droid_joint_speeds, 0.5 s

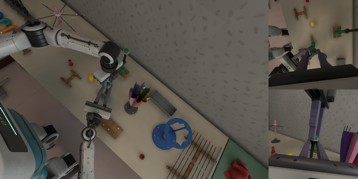R joints 11 27 -51 110 -52 -20 76, 511 17 201, 82 57 0, 57 -82 0, 27. L joints 81 8 -72 74 77 -103 161, 509 14 238, 0 0 -100, 99 15 0, 37. Torso joints 389. Base. Camera 302 -236 935, 39 19 -90, 75 -63 19

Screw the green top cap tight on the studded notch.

[0.00, 0.00, 0.00, 0.00, 0.00, 0.00, 0.00, 0.84, 0.00, 0.00, 0.00, 0.00, 0.00, 0.00, -0.03, 0.85, 0.000, 0.000, 0.000, 0.000]
